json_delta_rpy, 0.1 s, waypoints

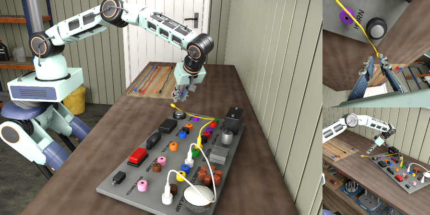R 601 -78 71, -22 53 -82, -92 -39 0, 19. Base. Camera 614 -1035 446, -8 91 -40, 100 9 0

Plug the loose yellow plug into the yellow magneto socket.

{"arm": {"position": {"x": -0.6, "y": 3.0, "z": -8.3}, "rotation": {"roll": 0.8, "pitch": 0.3, "yaw": -0.7}}, "base": {"forward": -0.3, "left": 0.2, "turn_left": 0.0}}
